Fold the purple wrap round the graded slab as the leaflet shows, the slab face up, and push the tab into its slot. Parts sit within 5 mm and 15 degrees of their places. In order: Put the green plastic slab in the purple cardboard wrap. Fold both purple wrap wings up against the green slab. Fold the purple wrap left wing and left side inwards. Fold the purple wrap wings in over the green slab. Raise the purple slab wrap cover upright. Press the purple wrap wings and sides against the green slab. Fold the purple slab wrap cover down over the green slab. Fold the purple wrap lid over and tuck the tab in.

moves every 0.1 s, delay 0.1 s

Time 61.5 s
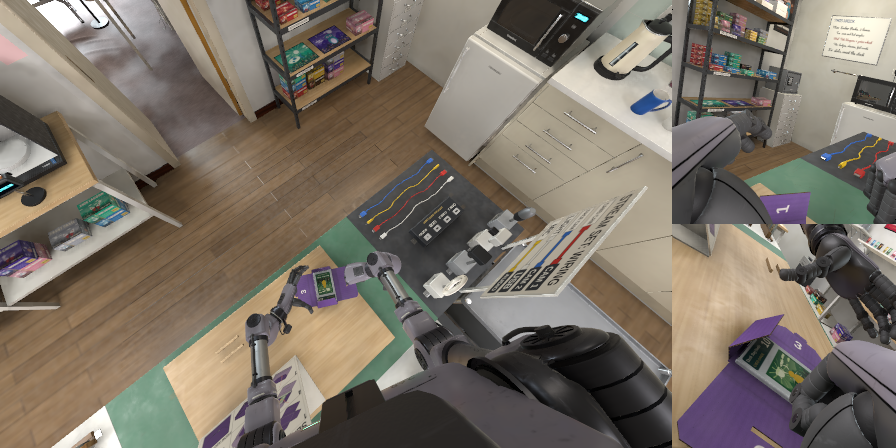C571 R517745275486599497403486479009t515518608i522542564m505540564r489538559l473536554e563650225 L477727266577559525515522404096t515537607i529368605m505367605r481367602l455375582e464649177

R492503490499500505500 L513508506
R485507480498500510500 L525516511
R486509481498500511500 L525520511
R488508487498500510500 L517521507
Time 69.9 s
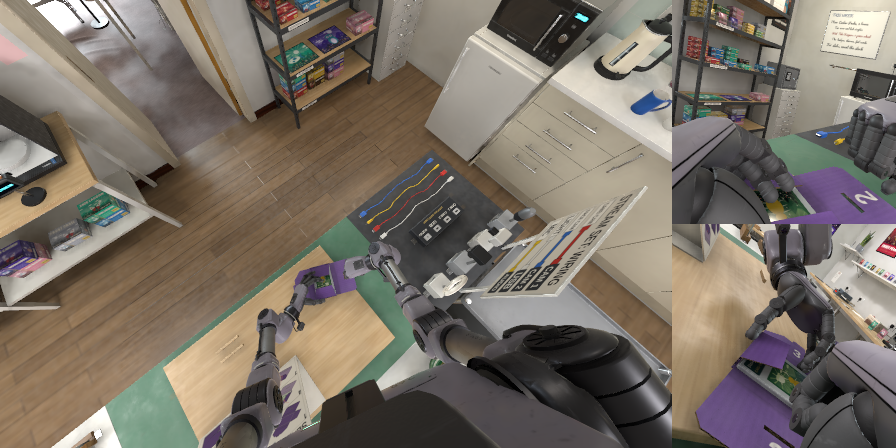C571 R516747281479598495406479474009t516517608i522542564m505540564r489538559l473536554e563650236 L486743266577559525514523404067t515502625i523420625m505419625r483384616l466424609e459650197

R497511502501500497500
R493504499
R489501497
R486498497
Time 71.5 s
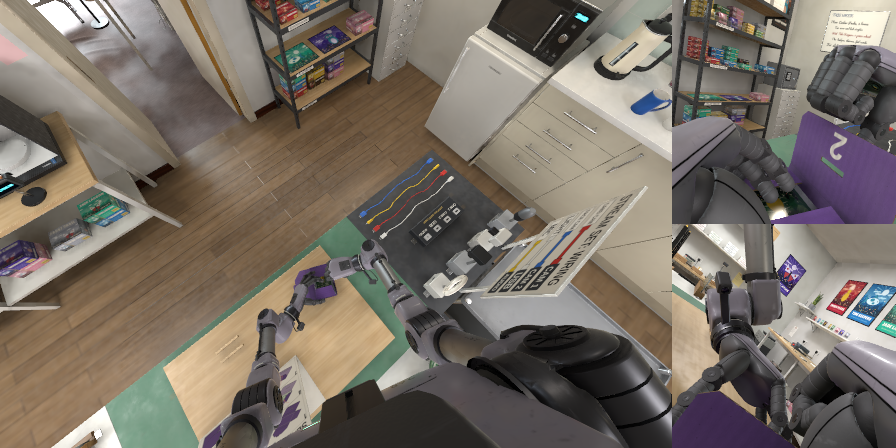C571 R492731276449585486418447477009t515517608i522542564m505540564r489538559l473536554e559650235 L486743266577559526514523404067t515502625i523420625m505419625r483383615l466424609e459650197

R482507495
R487508497
R493505498 Lr500499500
hold
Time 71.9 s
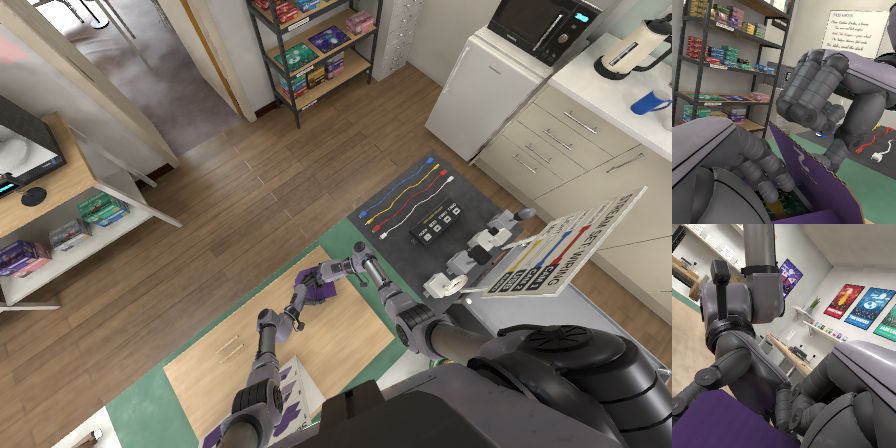C571 R485734274447584486419445478009t516517608i522542564m505540564r489538559l473536554e553649239 L486743266577559526514523404067t515502625i523420625m505419625r483383615l466424609e459650197

R500500499
Lr500501500
Lt499508499r499492496l500499500
Lt498515496r498483490l500499500
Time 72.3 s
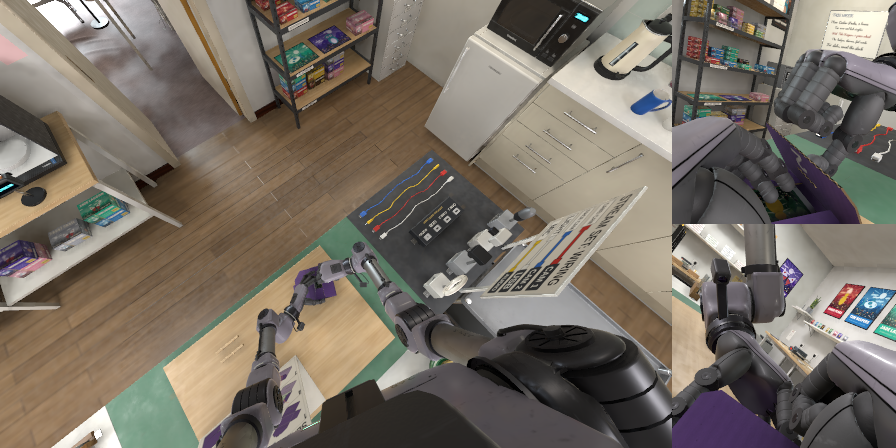C571 R485734274447584486419446478009t515517608i522542564m505540564r489538559l473536554e552649239 L486743266577559526514523404067t515502625i523420625m505419625r483382615l466424609e459650197

Lt498514495r498483489l500501500
Lt499505498r499492495l500501500
Lt500498501r500501501l500501500
Lt501496502r500505504l500500501
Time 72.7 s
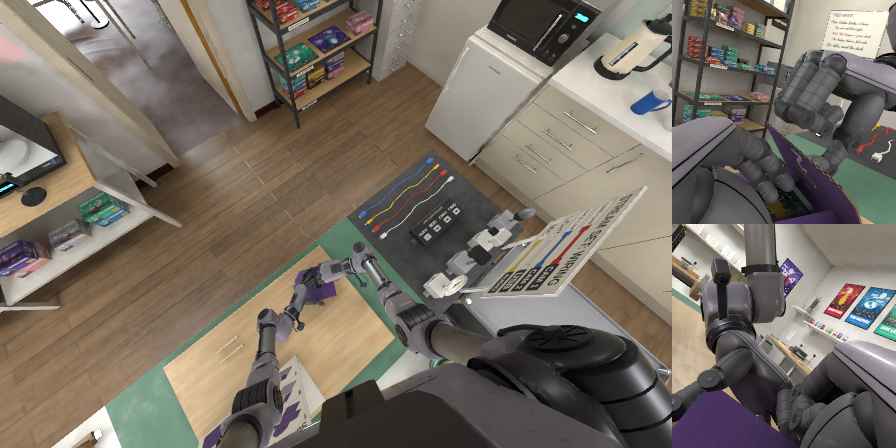C571 R485734274447584486419446478009t515517608i522542564m505540564r489538559l473536554e552649239 L486743266577559526514523404081t513516621i523420625m505419625r481366605l466424609e459650197

Ll500499500
Lt500499500l500499500
Ll500500499
hold
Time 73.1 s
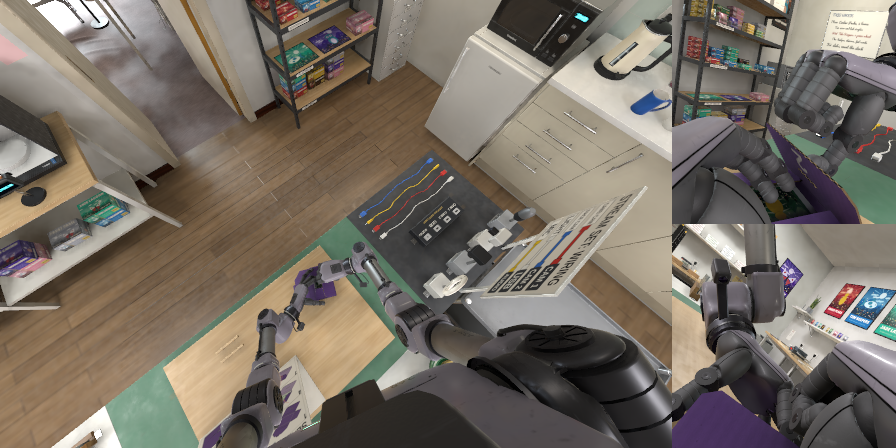C571 R485734274447584486419446478009t515517608i522542564m505540564r489538559l473536554e552649239 L486743266577559526514523404077t514512623i523420625m505419625r481370609l466424609e459650197

hold
hold
R498503502499503502500 L490498508499497500500
R496505505499506504500 L480495515499495500500
R495508512500510504500 L472493509
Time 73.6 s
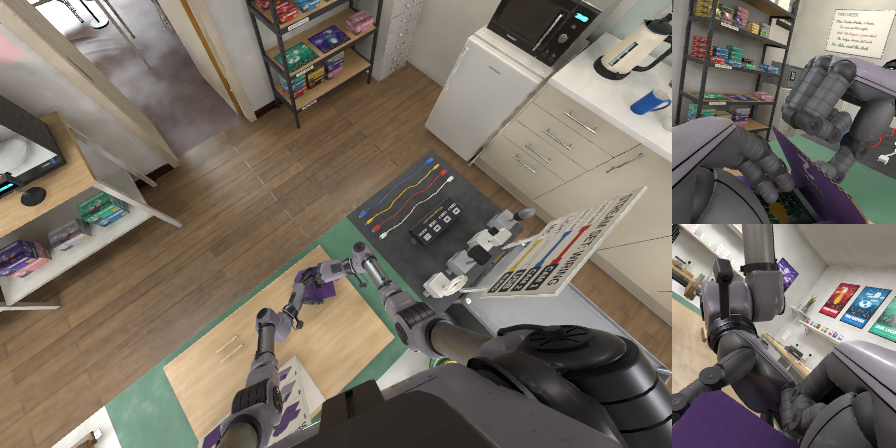C571 R485735274446583486420444481009t516518608i522542564m505540564r489538559l473536554e552649240 L483743269576559527517522404077t514512623i523420625m505420625r481370609l466424609e458650197

R495509518500514503500 L470492498r500500501
R497508516500513501500 L475492493
R498507514500512501500 L481492494500499499500t500501500
R497506513500511501500 L483491496r500500501
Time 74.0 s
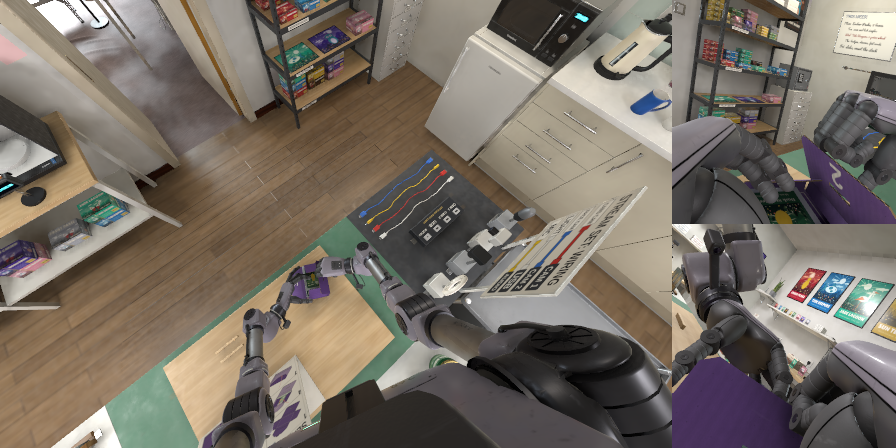C571 R483738281441581497419441496008t516518608i522542564m505540564r489538559l473536554e553649245 L472739268576559528518522404077t513512623i523420625m505420625r481370610l466424609e454650193

R496505514500511501500m500500501 L483490496
R494504516500514501500 L482487495
R493505517500516500500 L481484494
R494505510500511500500i500500499m500500499 L484486495
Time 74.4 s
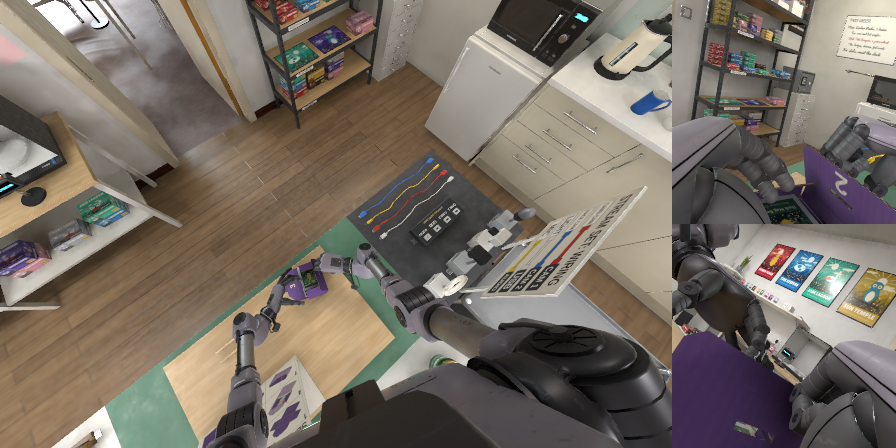C571 R481740289440580508421440512009t516518608i522542564m505540565r489538559l473536554e552648249 L464734266576559529519522404078t513513622i523420625m505420625r481370610l466424609e452650186

R495504504501505500500m500500499 L490489498501500500500
R498502502501502500500 L496494500
Ri500500501
Ri500500501
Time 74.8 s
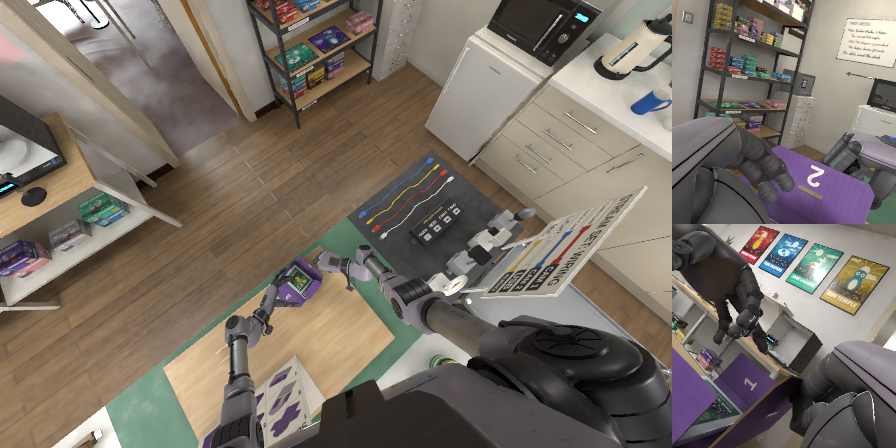C571 R479741291441580513422440518009t516518608i522542563m505540564r489538559l473536554e550646254 L460730265576559529519523404078t513513622i523420625m505420625r481370610l466424609e450649180

hold
Lt500502499i499507500m500508500r499492494l502508501
Lt499511495i499508502m500509503r499489491l502511501
Lt499513494i498518496m500517494l503515498
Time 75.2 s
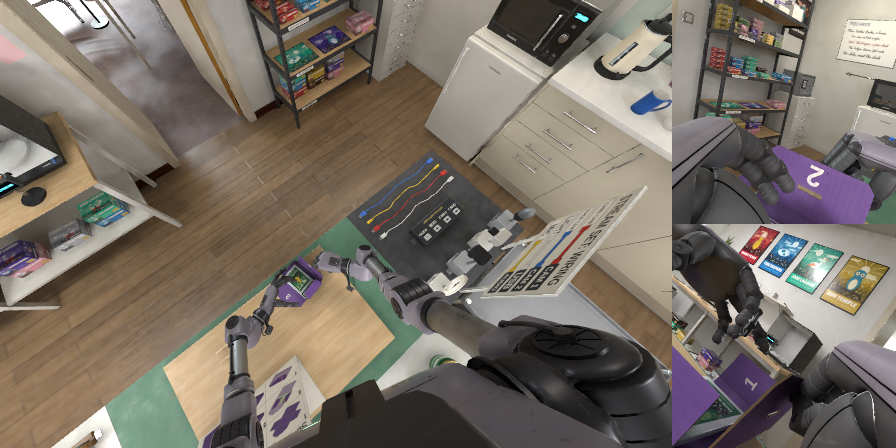C571 R479741291441580513422440517009t516518608i522542564m505540564r489538559l473536554e550646254 L460730265576559529519523405076t513514622i523424625m505424625r481365607l467428609e450649180

Li498518496m500517494l503515497
Li498518495m500517493l503515496
Li499517492m500515491r500499499l503514495
Li499516492m500515490l503514494
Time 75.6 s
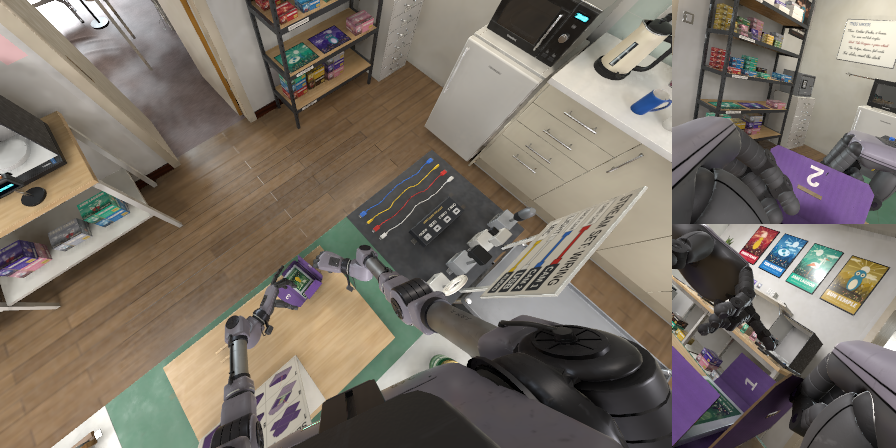C571 R479741291441580513422440517009t516518608i522542564m505540564r489538559l473536554e550646254 L460730265576559529519523405066t512526617i521445621m505444619r480359602l471447606e450649180

Li499515490m500514489l503513493
Li499514489m500512488l502512492
Lm500511487l502512491
Li500506493m500510487l502511490
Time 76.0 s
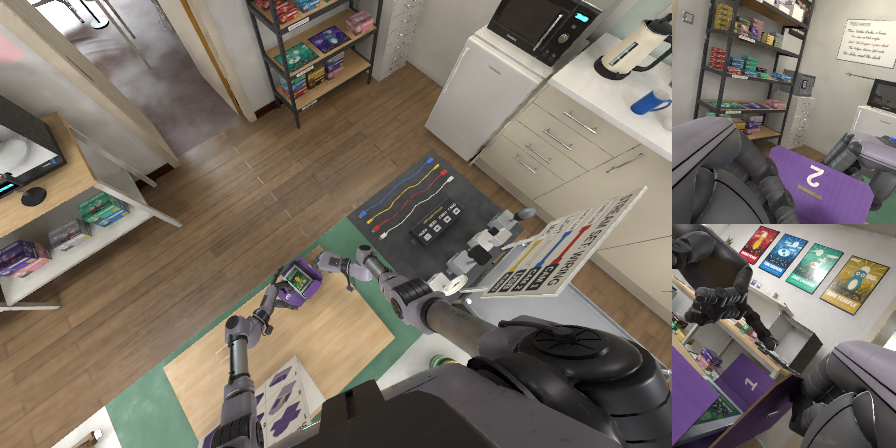C571 R479741291441580513422440517009t516518608i522542564m505540564r489538559l473536554e550646254 L460730265576559529519523405048t512526617i520465608m505462604r480358601l474464597e450649180

Li500503494m500509486l502509490
Li500502494m500506487l501505492
R501500500 Li500501495m500503490l500502494
R507498499499500497500 Li500501495m500500493l500501495
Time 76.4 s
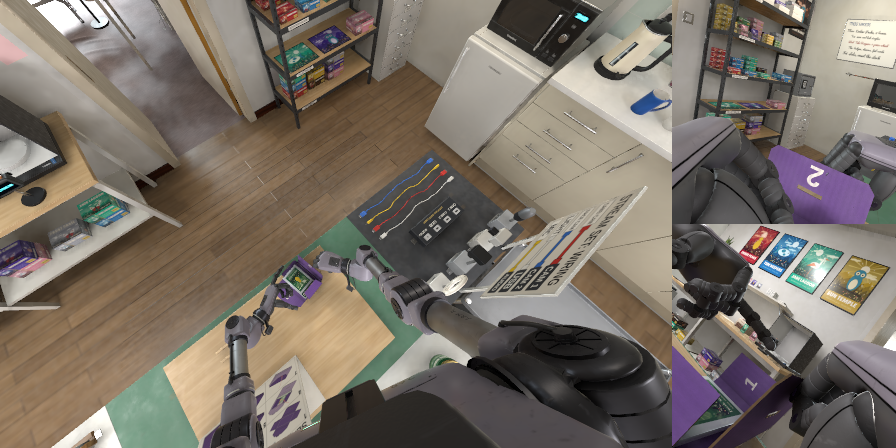C571 R479741291441580513422440517009t516518608i522542564m505540564r489538559l473536554e550646254 L460730265576559529519523405040t512526617i520470599m505472587r480358601l476474585e450649180

R515495500498501495500 Li500501495m500499494l500501495
R522493498498502493500 Li500501495m500498495l500500495
R529490501498502490500 Li500500495m500498495l500500495
R533487501498502489500 Li500500495m500498495l500500495
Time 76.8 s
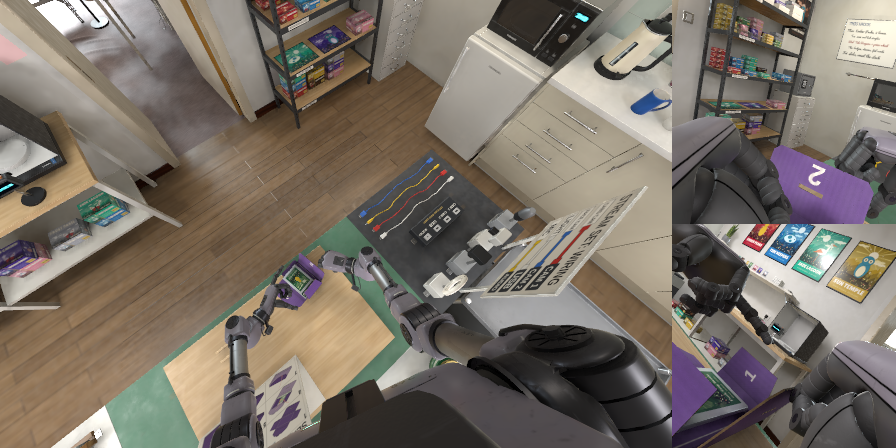C571 R487739291449585512417447520009t516518608i522542564m505540564r489538559l473536554e555650239 L460730265576558529519523405040t512526617i520471593m505471579r480358601l476475578e450649180

R530489501498502490500 Li500500495m500497495l500500495
R522492501499502492500 Li500500495m500497495l500499495
R510496501 Li500499495m500497496l500499496
R503499500 Li500499495m500497496l500499496
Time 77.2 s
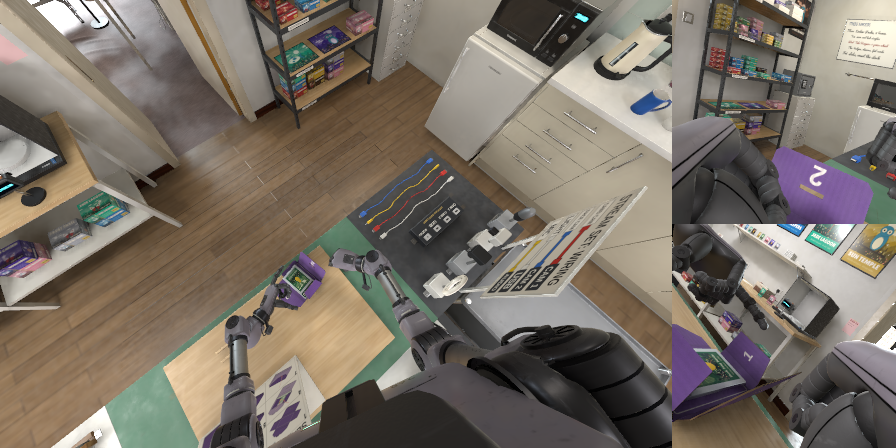C571 R498735291460591511412459523009t516518608i522542564m505540564r489538559l473536554e561650225 L460730265576558529519523405042t512526617i520471586m505467572r480358601l476475572e450649180

Li500499495m500497496l500499496
Li500499495m500497496l500498496
Li500498495m500496496l500498496 B501499503
Li500498495m500496496l499498496 B503494514
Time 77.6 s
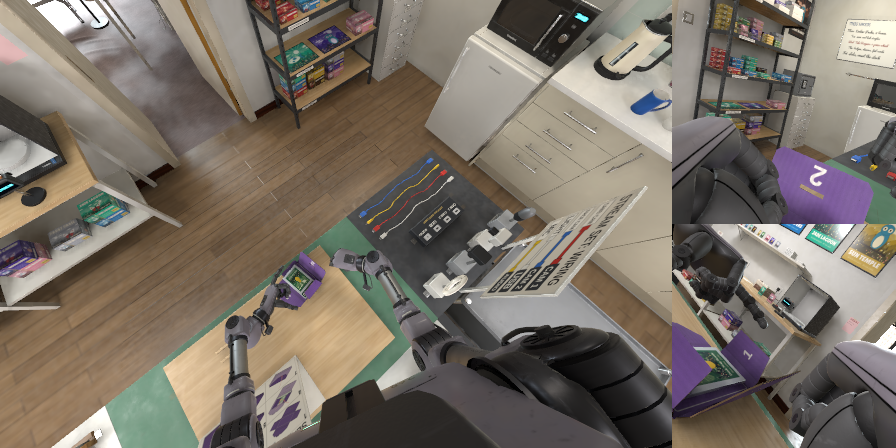C571 R499735291461591511412459523009t516518608i522542564m505540564r489538559l473536554e562650225 L460730265576559529519523405045t512526617i520469580m505463567r480358601l475473566e450649180

Li500498495l499498496 B506487528
Li500498495l499498496 B508484536
Li500498496l499498496 B507486531
R499500500 Li500497496l499497497 B503494515
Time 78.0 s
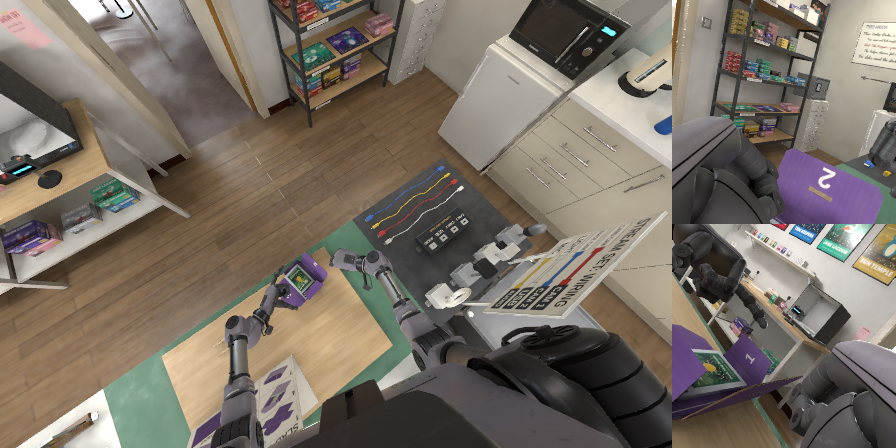C570 R497736290461591511412459524009t516518608i522542564m505540564r489538559l473536554e559651222 L458731264576558529519523404048t512526617i521467573m505460564r480358601l475470561e446650180

Li500497496l499497497 B501499503
Li500497496l499497497 B500500501
Li500497496l499497497 B501499503
L501500500i500497497l499497497 B501498505
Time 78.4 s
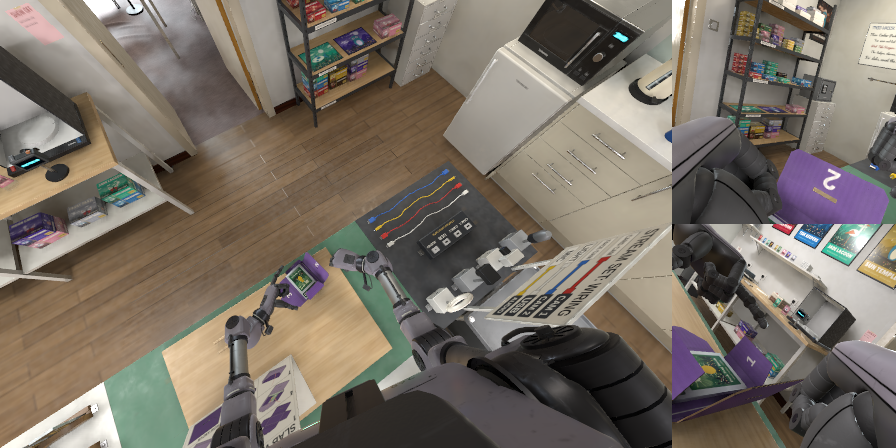C570 R497736289461591512412459525009t516518608i522542564m505540564r489538559l473536554e559651222 L458731264576559528518523404050t512526617i521463568m505460564r480358601l474466557e446650180

Li500496497 B501497507
Li500497498 B502496509
B503495511
B503494512
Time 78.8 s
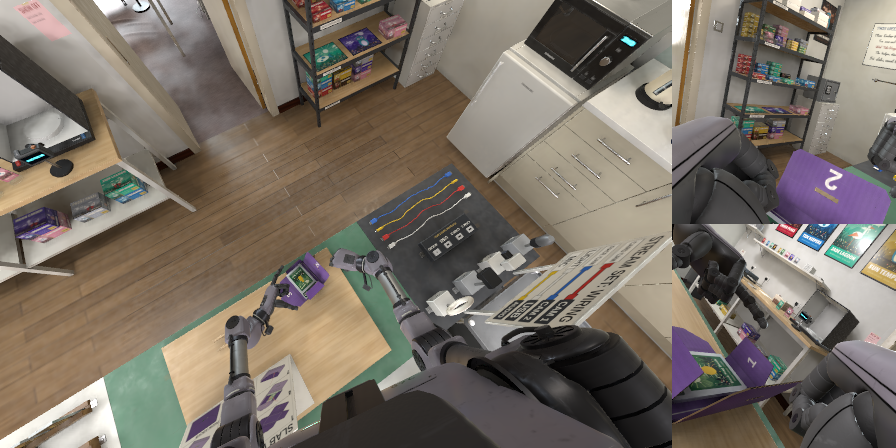C570 R496738289461591512412459525009t516518608i522542564m505540564r489538559l473536554e557653220 L456733264576559527517523404052t512526617i522458564m505460564r480358601l473464554e444652179

B503494513
B503494514
B503494515
B503493515
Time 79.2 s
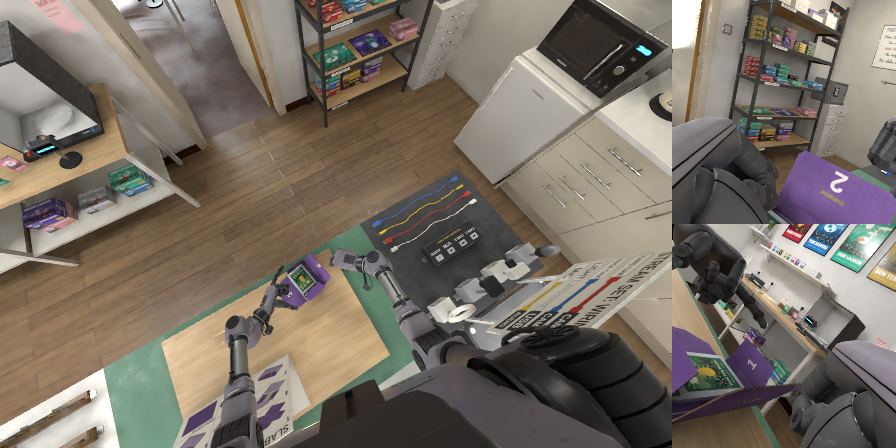C571 R500737286461591511412459523009t516518608i522542564m505540564r489538559l473536554e563652219 L461732260576559529519523405052t512526617i522458564m505460564r480358601l473464554e451651175

B503493516
B504493517
B504492517
B504492517
